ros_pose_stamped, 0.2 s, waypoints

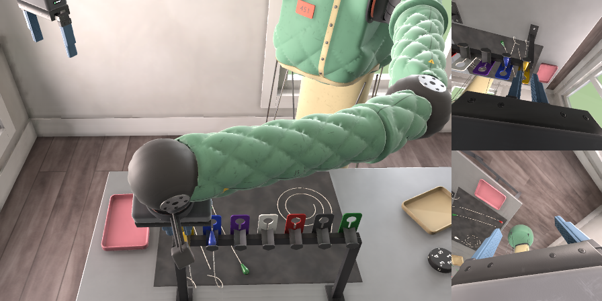R 845 -325 403, 0 0 -100, 0 -100 0, 110. L 1002 165 283, -27 -20 -94, 61 -79 0, 19. Camera 1308 476 840, -61 -43 -67, -59 81 1
right_pose: {position: {x: 0.8449, y: -0.3252, z: 0.4032}, orientation: {x: 1.000, y: 0.000, z: -0.001, w: 0.000}}
right_gripper: {position: 0.1100}
left_pose: {position: {x: 1.0020, y: 0.1646, z: 0.2828}, orientation: {x: 0.933, y: 0.318, z: -0.162, w: 0.053}}
left_gripper: {position: 0.0186}

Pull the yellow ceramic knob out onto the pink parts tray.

right_pose: {position: {x: 0.8449, y: -0.3255, z: 0.4031}, orientation: {x: 1.000, y: 0.000, z: -0.001, w: 0.000}}
left_pose: {position: {x: 1.0019, y: 0.1643, z: 0.2785}, orientation: {x: 0.933, y: 0.318, z: -0.162, w: 0.054}}
